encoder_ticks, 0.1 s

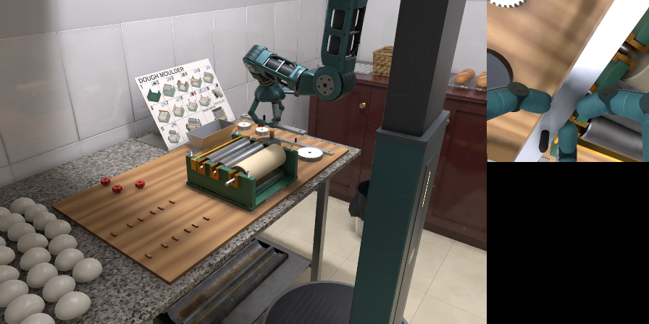R joints 6 -3 106 -39 -99 -100, 349 -93 157, -1 2 -100, 7 100 2, 24, tips 0 -25 136, 16 9 135, -15 9 135. Torso joints 825. Base. Camera -318 969 644, 53 -72 -44, -81 -58 -1
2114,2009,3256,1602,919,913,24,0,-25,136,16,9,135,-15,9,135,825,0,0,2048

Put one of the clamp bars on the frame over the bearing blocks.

2031,2004,3241,1612,883,989,9,0,-14,129,16,2,132,-14,2,132,825,0,0,2048
